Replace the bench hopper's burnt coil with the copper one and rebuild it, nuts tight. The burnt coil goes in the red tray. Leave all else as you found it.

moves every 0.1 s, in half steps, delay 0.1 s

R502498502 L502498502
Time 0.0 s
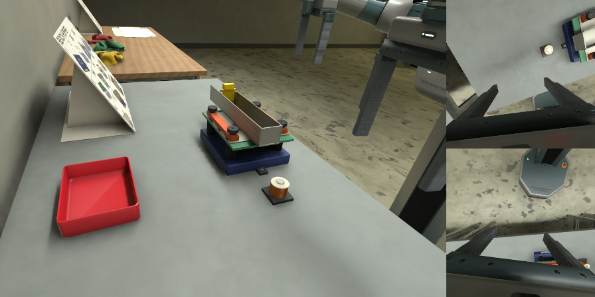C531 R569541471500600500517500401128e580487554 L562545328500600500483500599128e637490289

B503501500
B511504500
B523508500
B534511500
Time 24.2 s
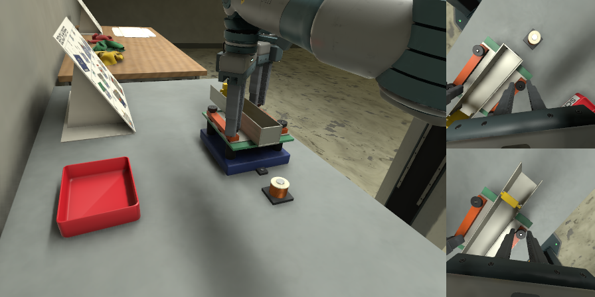C531 R527567426500600500575500566033e532470506 L508567383500600500453500412033e552506311

R502498500500546500500
hold
R502498500 L502498500500506500500
hold
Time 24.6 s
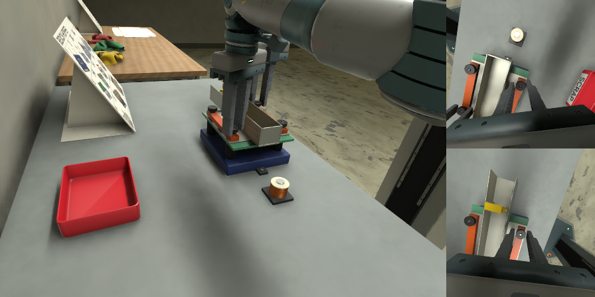C531 R527567426500600500587500549033e532469506 L508567383500600500436500423033e552506310

hold
hold
R502498500500452500481e498502498 L502498500500452500481e500494502
R502498500500406502500e492522504 L502498500500404500500
R502498500500366502500 L502498498500364500500
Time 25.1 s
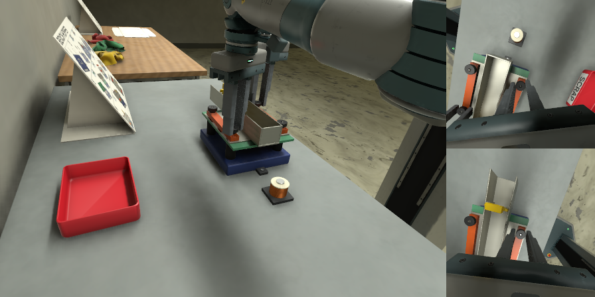C531 R527567426500600500581500558025e532470506 L508567383500600500445500417025e552505310

R502498500500350502500 L502498498500350500500
R502498500500346502500e490534508 L502498498500346500500
R500498500500344502500 L502498498500344500500
R500498498500344502500 L502498500500342500500e498496504
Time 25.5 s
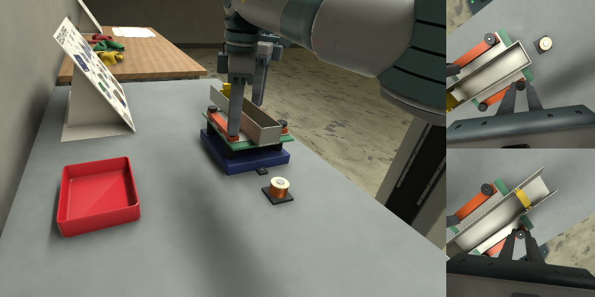C531 R527567426500600500515500599025e531475508 L508567383500600500521500402025e552505310

R500498498500342500500 L502498500500342500500
R500498498500342500500e494524504 L502498500500342500500
R500498498498342500500 L502498500500344500500
R502498498498344502500 L502498500500344500500e498496504
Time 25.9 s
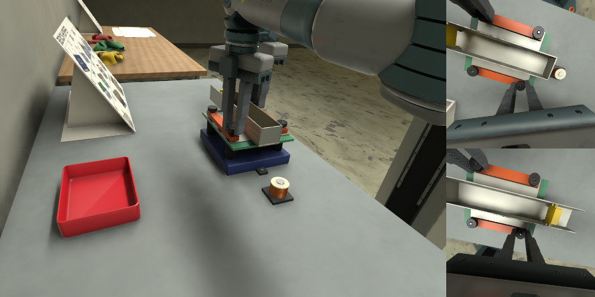C531 R527567427500600500435500576025e530479509 L508567383500600500588500452025e552505310

R502498498498344502500 L502498500500344502500
R502498496498344500500e494524502 L502498500500342502500
R502498496500342500500 L502498500500342502500
R502498496500342500500 L502498498500342500500e498496504
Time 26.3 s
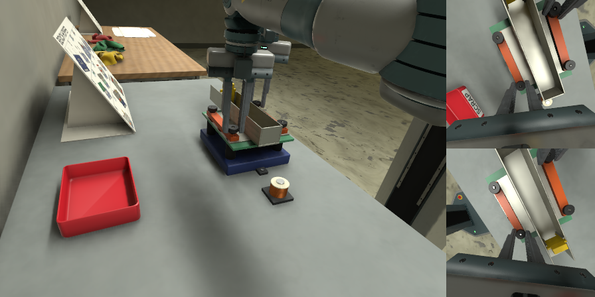C531 R527567427500600500400500502025e529482509 L508567383500600500594500535025e552504310

R502498496498342500500e496522502 L502498498500344502500
R502498496498344500500 L502498500500344502500
R504498496498344500500 L502498500500344502500
R504498498500344500500e496522502 L502498500500342500500e496496500
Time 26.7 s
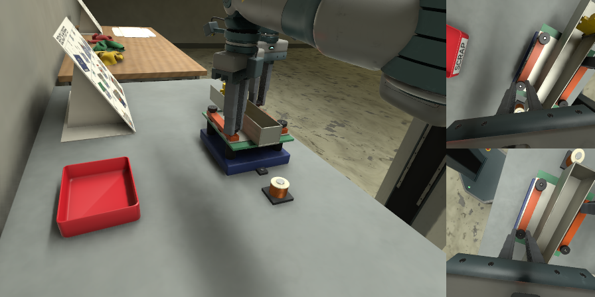C531 R527567427500600500433500425025e528486510 L508566383500600500536500593025e552503310

R504498498500342500500 L502498498500342500500
R504498498500342500500 L502498498500342500500
R504498498500342500500e496520502 L502498498500344500500
R504498498500348500500 L502498498500348500500
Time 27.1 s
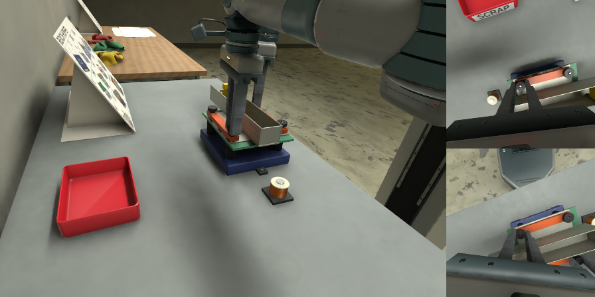C531 R527567426500600500513500401025e528489510 L508566383500600500453500588025e552502310

R504498498500386500500 L502498498500386502500
R504498500500438500510 L502498498500436500510e498494504
R504498500500514500508e500498500 L502498498500514500508
R504498500500580500500 L502498500500580500500
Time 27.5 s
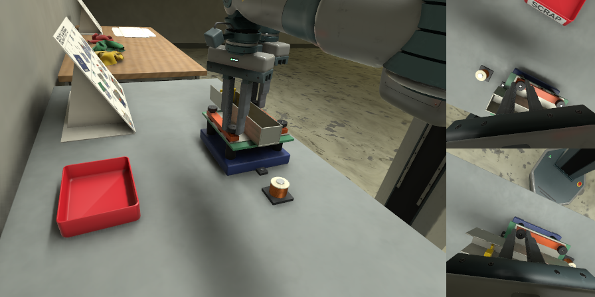C531 R527567426500600500565500424034e528490511 L508566383500600500412500548033e552501310

R502498500500626500500e502486498 L502498502500626500500
R502498498500646500500 L502500502500646500500
R502498500500654500500e502484498 L502498500500654500500
R502498500500656500500 L502498500500656500500
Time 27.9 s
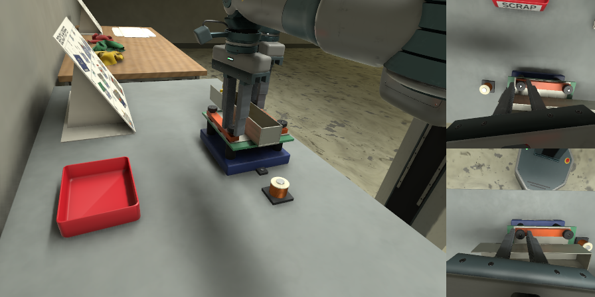C531 R527566426500600500507500400033e528488510 L508567383500600500458500591033e552503310

R502498500498656500500e504482498 L502498498500658500500e498504502
R502498498498656500500 L502498500500656502500
R502498500498656500500 L502498500500656502500
R502498500500656500500e502482496 L502498500500656502500
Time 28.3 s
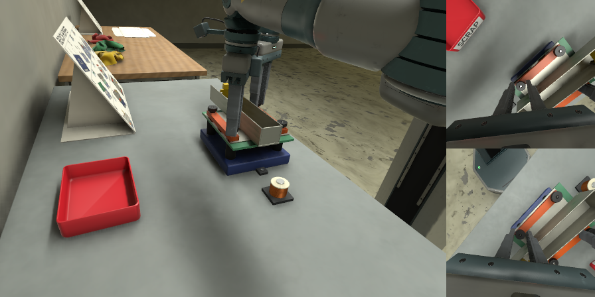C531 R527567426500600500429500429033e529485510 L508567383500600500541500591033e552503310

R502498500500658500500 L502498500498658500500
R502498500500658500500e504478494 L502498500498658500500e496502502
R502498500500658500500 L502500500498658500500
R502498500500656500500e504478494 L502498500500656500500
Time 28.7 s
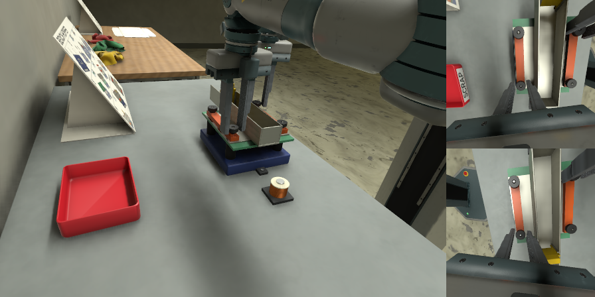C531 R527567426500600500400500507033e529482509 L508566383500600500596500529033e552504310

R502498500500656500500 L502498500500656500500
R502498500500656500500e504478494 L502498500500656500500
R502498500498656500500 L502500500500658500500
R502498500500658500500e506474492 L502498500500658500500e500502502
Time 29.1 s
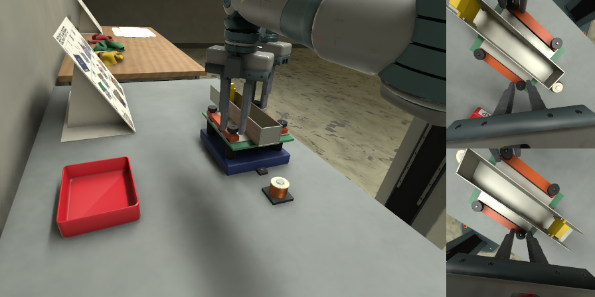C531 R527567426500600500440500580033e530478508 L508567383500600500585500447033e552505310

R502498500500658500500 L502498500500656500500
R502498500500658500500 L502496500500656502500
R502498500500656500500e506474490 L504498500500656500500
R502498500500656500500 L502498500500658500500
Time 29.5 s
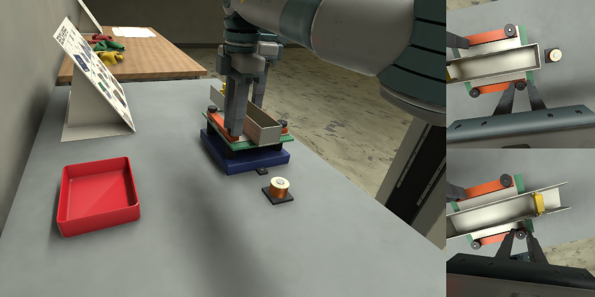C531 R527567426500600500521500598033e531474507 L508566383500600500516500401033e552505310

R502498500500654500500 L502498500500654500500e500504500
R502498500500618500500 L502498500500618500500
R502498500500570500481 L502498498500568500481
R502498500500494500500 L502498500500494500500
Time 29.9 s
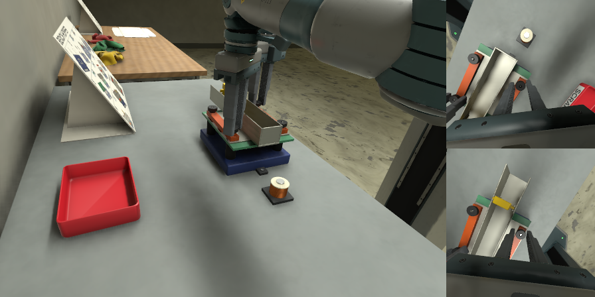C531 R527566426500600500583500556028e532470506 L508567383500600500443500418033e552506311

R502498500500426500500e494516502 L502498500500426500500
R502498500500378500500 L502498500500378502500
R502498500500354500500e492524506 L502498500500354502500e500496500
R502498498500346500500 L502498498500346502500
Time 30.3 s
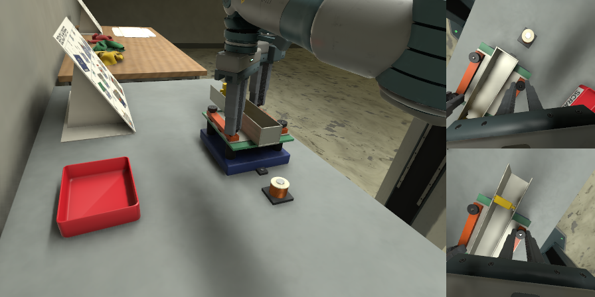C531 R527566426500600500558500582024e531472507 L508567383500600500475500403025e552505311

R502498498500344500500 L502498498500344500500
R502498498500344502500 L502498498500344500500e498498504
R502498498500344502500 L502498500500344502500
R502498498500344502500e492528504 L502498500500344502500
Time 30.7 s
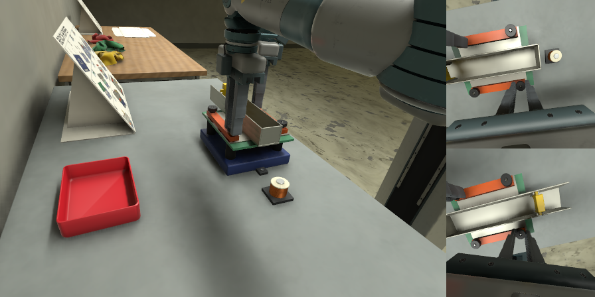C531 R527566427500600500477500597024e530477508 L508566383500600500556500417025e552505310

R502498498500344502500 L502498500500344502500
R502498498500342502500 L502498500500344502500
R502498498500342502500e494524502 L502498500500344502500e500496502
R502498498500342500500 L502498498500342502500
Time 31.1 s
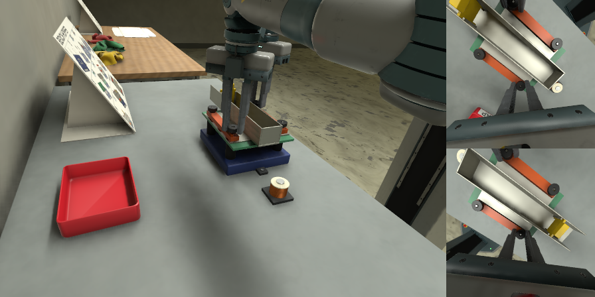C531 R527566427500600500412500547024e529481509 L508566383500600500599500488025e552504310

R502498498500344500500 L502498498500342502500
R502498498498344500500e496522502 L502498498500342502500e498496502
R502498498498344500500 L502498498500344502500
R502498498498344500500 L502498498500344502500
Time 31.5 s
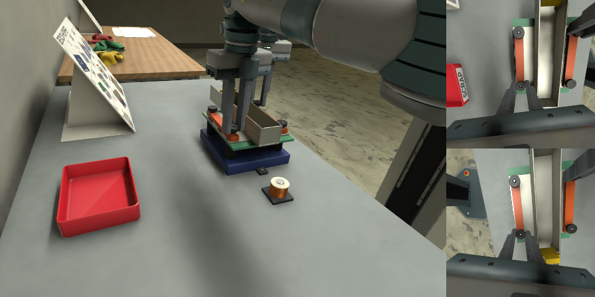C531 R527566427500600500407500464024e529484510 L508566383500600500574500567025e552503310

R502498498500342502500e496522502 L502498498500344500500e496494500
R502498498498342502500 L502498498500344500500
R504498498498342500500 L502498498500344500500
R504498498498344500500e496522500 L502498498500342500500
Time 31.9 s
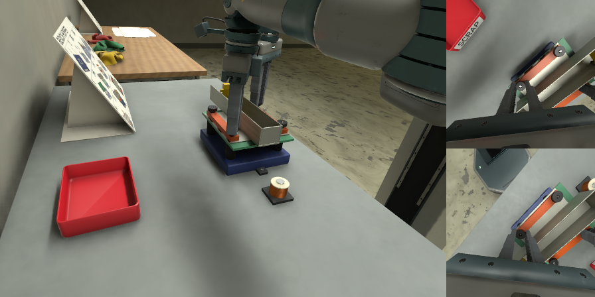C531 R527566427500600500466500406024e528487510 L508566383500600500499500600025e552502310

R504498498500344500500 L502496498500342500500
R504496498500344500500e498514502 L502494498500342500500e496490504
R504494498500344500500 L502494498500344500500
R504492498500344500500 L502492498500344500500
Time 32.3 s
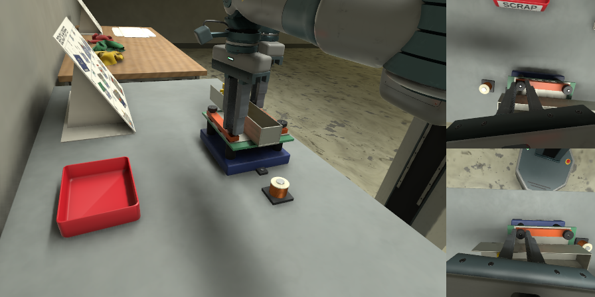C531 R527566426500600500548500412024e528490510 L508566383500600500424500565025e553501310

R502494500500372500500e498512502 L502492498500374500500
R502496500500418500500 L502492498500418500500
hold
hold
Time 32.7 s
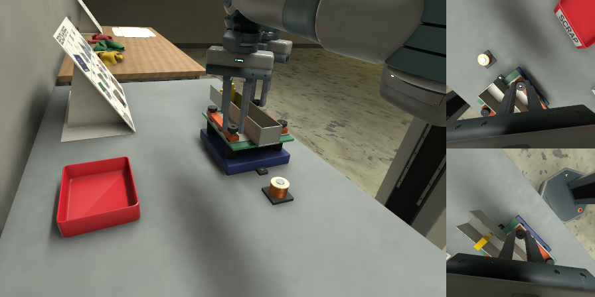C531 R527566426500600500591500459024e527491511 L508566383500600500400500506025e553501310

L502496500
hold
hold
R502482500 L502482500
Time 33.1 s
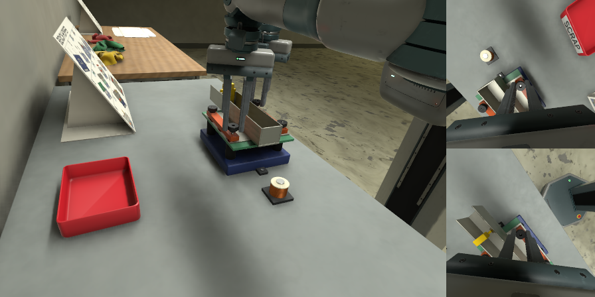C531 R527566426500600500592500462024e527491511 L508566383500600500400500502025e553500310

R502460500 L502460500
R502436500 L502436500
R504420500 L502420500
R504434510500526500500 L502436490500526500500e504462502
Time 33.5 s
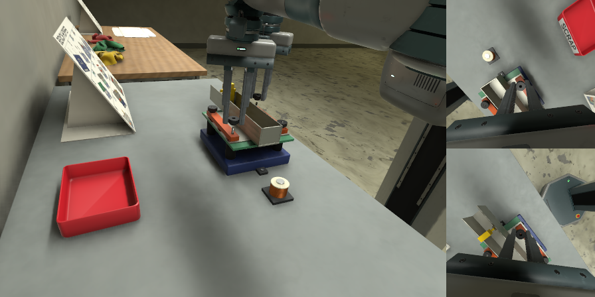C531 R527558426500600500592500462024e528487511 L508558383500600500400500503025e553496310

R507468526500564500500e515474525 L497470474500564500500
R508506542500602500500e518488539 L492508458498602500500
R510532550500624500500e518500545 L490534448500626500500
R510544550500634498500e518508547 L490546446500636500500
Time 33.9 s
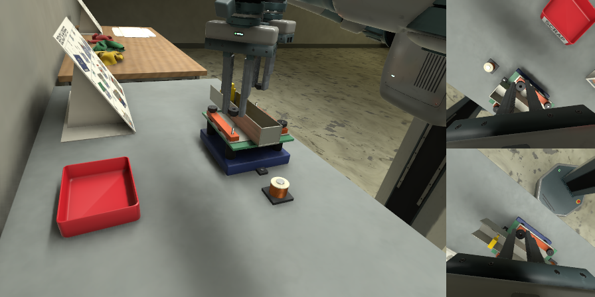C531 R527556431499600500568500426024e531484516 L507556378500600500411500545025e554496308

R512550550500638498500 L490552446500640500500
R510554548500640498500 L492554448498642500500
R510556548500642500500 L492556450498642500500
R510558546500642500500e514524539 L492558452498644500500e513540473
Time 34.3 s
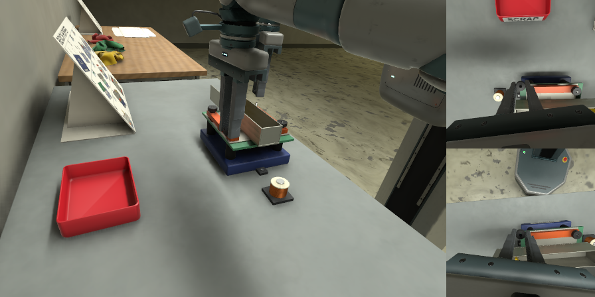C531 R529564439500600500498500400024e534486523 L505565370500600500467500594025e557503302

R510558544500640500500e514524535 L490560452500644500500e515536475
R510560540500640500500e511526532 L492560454500642500500e515534475
R510564534500640500500e507534526 L492562458500638502500e511536477
R507568528500628500500e505538522 L494564464500622502500
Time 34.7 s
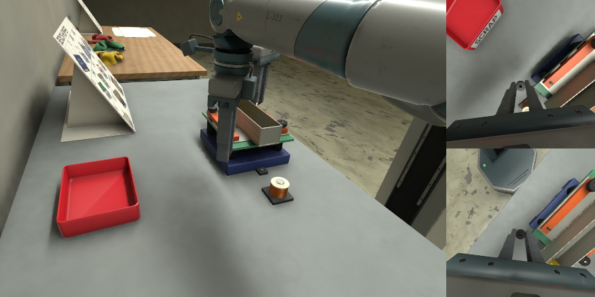C531 R530574446500600500429500429024e536490529 L504574363500600500542500591025e559508298

R505572518500588500500e498542510 L497570476500584502500
R504574508500548500500 L499570488498546500500
R502572504 L500570496
R502564500 L502562498
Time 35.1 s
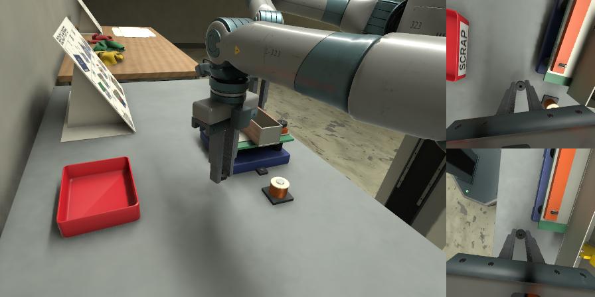C531 R530586448500600500408500461024e535497530 L503585360500600499572500570025e560514297

R502542500 L502544500
hold
hold
hold
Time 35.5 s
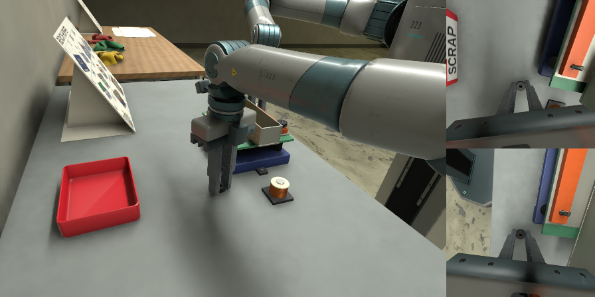C531 R530591448500600500408500462024e535500529 L503591360500600499572501569025e560517297

hold
R502500500500500500518 L502500500502502500517
hold
hold
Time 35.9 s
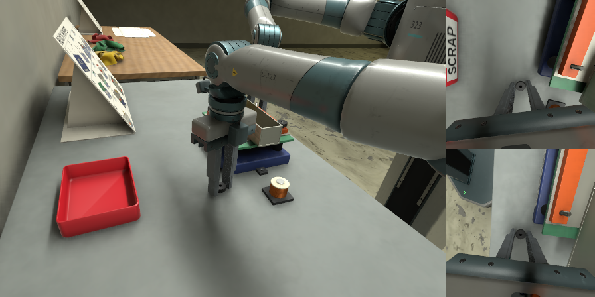C531 R530591448500600500408500462042e535500529 L503591360500600500573500569042e560518297

hold
L502496500
R502478500500508500500 L502478500
R502452500500520500500 L502452500
R498420496500554500500e506452502 L504424502500524500500
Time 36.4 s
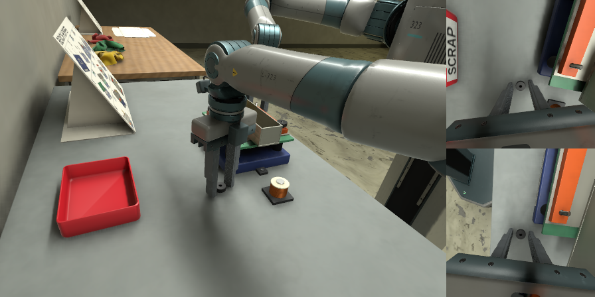C531 R530589448500600500406500465042e535499530 L503589360500600500573500568042e560516297

R496394494500592500500e510434502 L506404504500558500500
R489380486500622500500 L512396509500598500500
R483376479500638500500e504452492 L521394517500626500500e496442506
R473378469500644500500e501426470 L533398531500642500500e496444510
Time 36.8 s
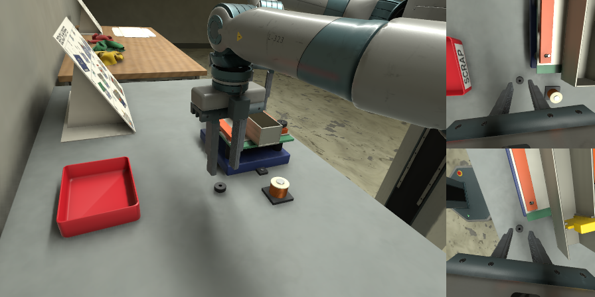C531 R529572446500600500402500520042e537489530 L504574361500600500594500533042e560508297

R462384460500648500500e498418458 L544406542498650500500e493448512
R452392448500648500500e493410440 L554418552498652500500e493458518
R443404438500648498500e489424430 L563428559500654500500e489468521
R433422429500648498500e484436417 L569440565500654500500e487476525
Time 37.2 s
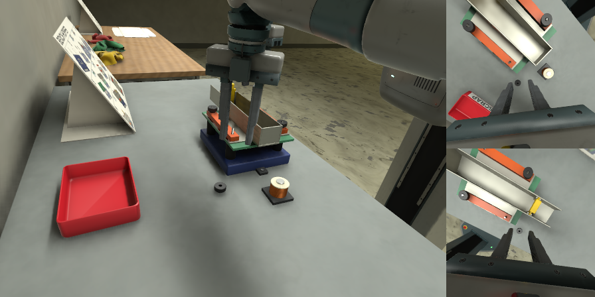C531 R522555439500600500447500585042e536476522 L512560368499600500588500453042e559500298

R424438421500648500500e480446407 L573452571500654498500e483482529
R418460416500648500500e477458397 L575464575500652500500e481490533
R414482412500648502500e475470389 L580472577500652498500e478494537
R416512414500648502500e473486387 L580482579500652500500
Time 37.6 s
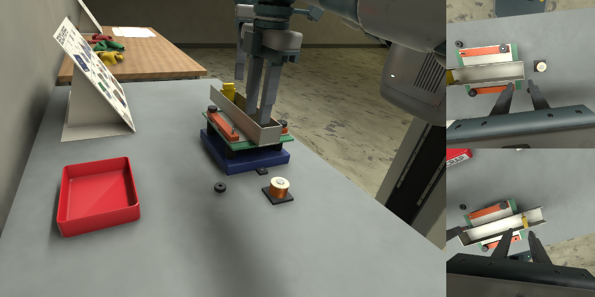C531 R509547426501600500525500597042e533468507 L523554380499600500525500403042e557498303

R420538417500648502500e471502389 L582492578500654498500
R435566431500646502500e474514403 L580506577500652498500
R452588450500640502500 L575520573500648498500
R471594469500610502500 L559538555500620500500
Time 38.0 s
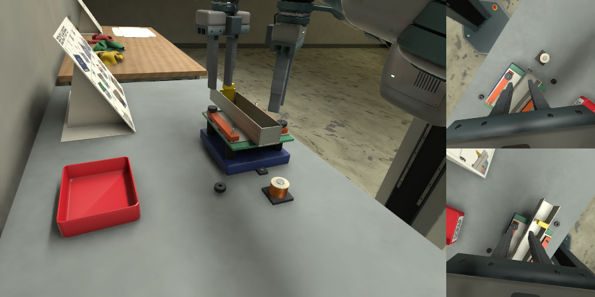C531 R498555415501600500587499550042e529469491 L535554392500600500445499417042e553499310

R485586487 L538554536500584500500
R496562496498530502500 L521564517500546500500
R500536498 L508568506
L506554502
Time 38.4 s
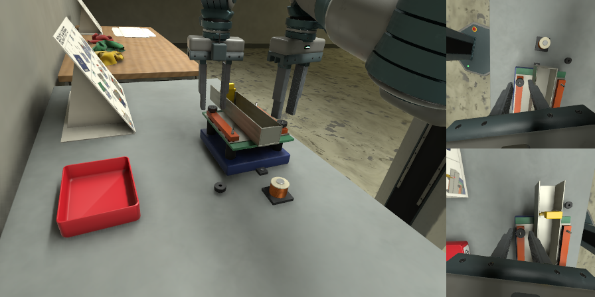C531 R495567413500600500597500523042e527473488 L539563396499600499418499442042e551506314

L504532500
hold
hold
L502500500
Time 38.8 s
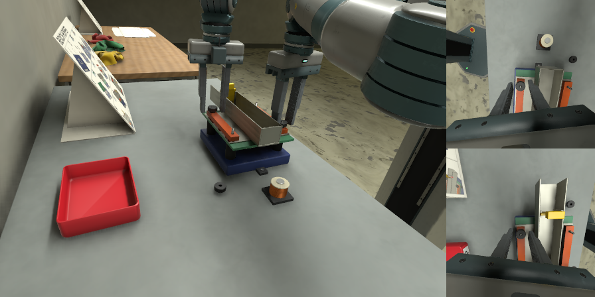C531 R495567413500600499597500523042e527474488 L540567396499600500418499443042e551509313

hold
R502498500500500500471 L502500500500500500472
hold
hold
hold
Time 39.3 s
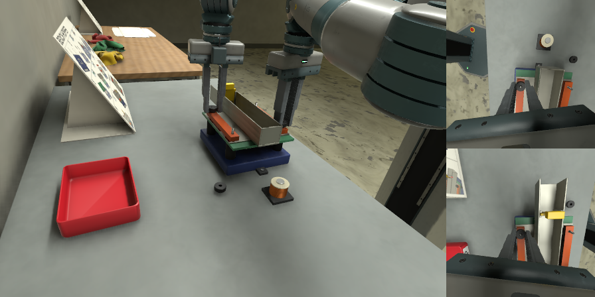C531 R496567413500600499597500523024e527474488 L540567396499600500418499443024e551509313

L500498500500498500500
R502498500502466500500 L500498500500468500500
R502498502502420500500 L500498500500422500500
R502498502502378500500 L500498500500380500500
R502498502500358500500 L500498500502358500500
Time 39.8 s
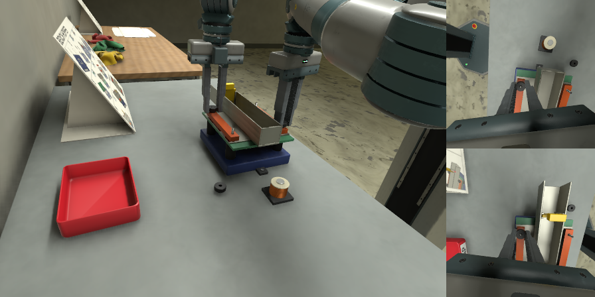C531 R496567413500600500590500544024e526476489 L540567396500600500432499427024e551509313

R500498500500350500500 L500498500502350500500e500492498
R500498500500346500500 L500498500502348500500
R500498500500346500500e492530502 L500498500500346500500
R500498500500346502500 L500498500500346500500
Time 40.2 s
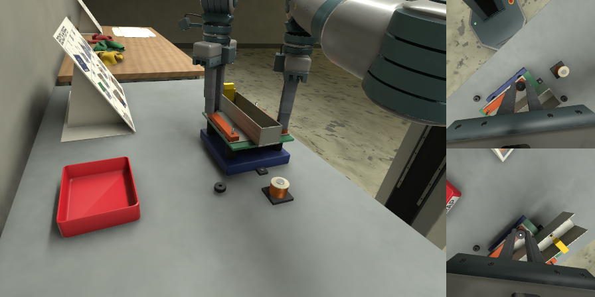C531 R496567413500600500530500596024e525481491 L540567396500600500505500400024e551508313

R500498500500346502500 L500498500500346502500
R500498498500344502500 L500498500500346502500
R500498498500344502500 L500498498500346502500
R500498498500344502500e494524498 L500498498500346502500
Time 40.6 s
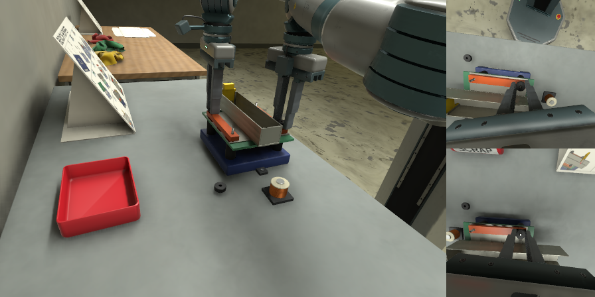C531 R496567413500600500448500586024e524485492 L540567397500600500578500437024e551507313

R500498498500346502500 L500498498500346502500
R500498498500346500500 L500498498500346502500e502490496
R500498498500346500500 L500498498500348502500
R502498496498344500500 L500498498500348502500
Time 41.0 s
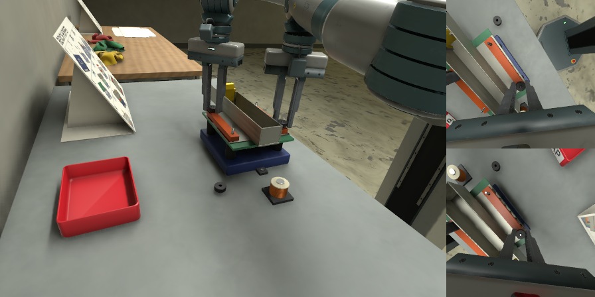C531 R496567413500600501402500519024e523488492 L540567397500600500599500515024e551506313

R502498496498344500500e496518498 L502498498500348502500
R502498496498344500500 L502498498500348502500
R502498496500346500500 L502498498500348502500
R504498498500346500500 L502498498500348500500e502488498
